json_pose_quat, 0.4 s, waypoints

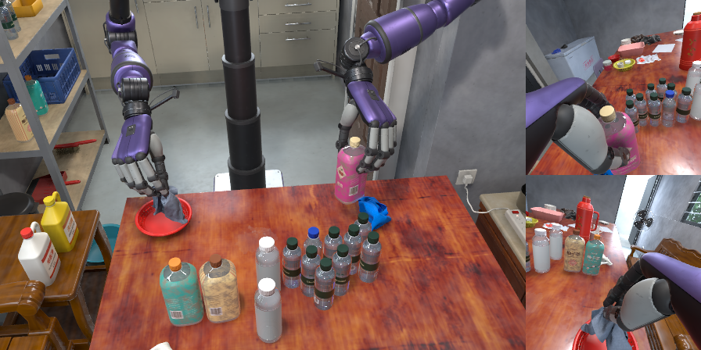R 549 -269 166, 28 31 -91, 94 -28 20, 0, tips 27 74 216, 37 96 221, 7 92 219, -21 85 211, -48 91 191. L 573 337 243, 28 -29 -91, -86 -51 -10, 67, tips 26 -36 217, 37 -129 220, 7 -128 219, -21 -122 213, -49 -126 191. Camera 1725 23 1132, -78 2 -63, 6 100 -4
{"right": {"position": [0.549, -0.269, 0.166], "rotation": [0.037, -0.771, -0.599, -0.212], "gripper": 0.000, "thumb": [0.027, 0.074, 0.216], "index": [0.037, 0.096, 0.221], "middle": [0.007, 0.092, 0.219], "ring": [-0.021, 0.085, 0.211], "little": [-0.048, 0.091, 0.191]}, "left": {"position": [0.573, 0.337, 0.243], "rotation": [0.055, 0.845, -0.494, 0.199], "gripper": 0.067, "thumb": [0.026, -0.036, 0.217], "index": [0.037, -0.129, 0.220], "middle": [0.007, -0.128, 0.219], "ring": [-0.021, -0.122, 0.213], "little": [-0.049, -0.126, 0.191]}}

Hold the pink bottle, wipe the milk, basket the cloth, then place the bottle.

{"right": {"position": [0.540, -0.291, 0.105], "rotation": [0.022, -0.797, -0.570, -0.201], "thumb": [0.030, 0.102, 0.206], "index": [0.035, 0.075, 0.213], "middle": [0.007, 0.086, 0.216], "little": [-0.048, 0.092, 0.191]}, "left": {"position": [0.574, 0.337, 0.243], "gripper": 0.052, "thumb": [0.028, -0.065, 0.211], "index": [0.037, -0.110, 0.215], "middle": [0.007, -0.119, 0.216], "little": [-0.048, -0.126, 0.191]}}
